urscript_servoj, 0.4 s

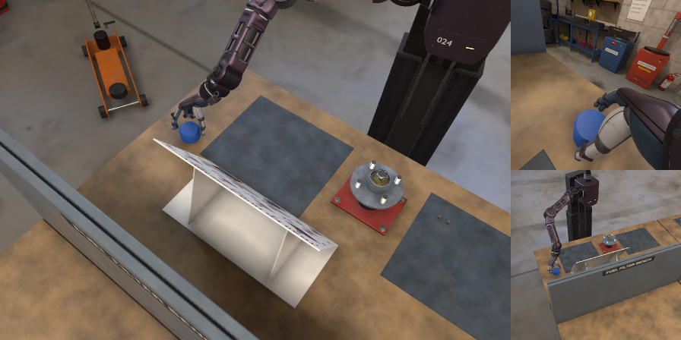R joints 74 75 -114 68 42 -31 130, 471 -607 29, 45 7 -89, 11 -99 -2, 72, tips 12 -3 105, 20 82 106, 6 81 106, -9 34 55, -18 33 50. Torso joints 731. Base. Camera 1088 -125 974, -50 -22 -84, -41 91 0
servoj([1.2957, 1.3093, -1.9914, 1.1784, 0.7297, -0.5440, 2.2719])
rq_move(28)
set_thumb([0.012, -0.003, 0.105])
set_index([0.020, 0.082, 0.106])
set_middle([0.006, 0.081, 0.106])
set_ring([-0.009, 0.034, 0.055])
set_little([-0.018, 0.033, 0.050])
set_torso([0.731])
set_base([0.000, 0.000, 0.0000])

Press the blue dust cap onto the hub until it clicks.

servoj([1.2710, 1.2968, -1.9886, 1.1637, 0.7104, -0.5319, 2.3019])
rq_move(43)
set_thumb([0.013, 0.001, 0.105])
set_index([0.020, 0.078, 0.106])
set_middle([0.006, 0.077, 0.106])
set_little([-0.018, 0.033, 0.049])
set_base([0.000, 0.000, 0.0001])
